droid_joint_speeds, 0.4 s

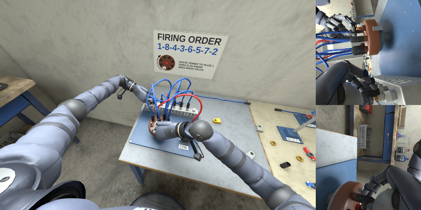R joints 33 23 -57 118 50 -58 -68, 425 79 128, 63 34 -70, -50 86 -4, 8, tips 12 33 124, 23 56 125, 7 56 125, -10 43 56, -22 42 51. L joints 60 33 -63 46 133 -83 -162, 624 168 116, 46 -68 -56, 79 61 -10, 6, tips 8 -36 123, 28 -55 125, 0 -59 125, -10 -43 56, -22 -42 51. Torso joints 708. Base. Camera 125 19 638, 65 16 -74, 24 -97 0

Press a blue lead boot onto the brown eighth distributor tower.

[0.00, 0.01, 0.01, 0.05, -0.01, -0.02, 0.03, 0.91, -0.021, -0.111, 0.054, 0.009, 0.057, 0.025, 0.006, 0.053, 0.028, 0.000, 0.000, 0.000, 0.000, 0.000, 0.000, -0.01, 0.05, 0.01, 0.07, 0.00, 0.01, 0.02, 1.00, -0.011, 0.101, 0.051, 0.011, -0.065, 0.024, -0.002, -0.054, 0.023, 0.000, 0.006, 0.016, 0.000, 0.003, 0.011, 0.000, 0.000, 0.000, 0.000]
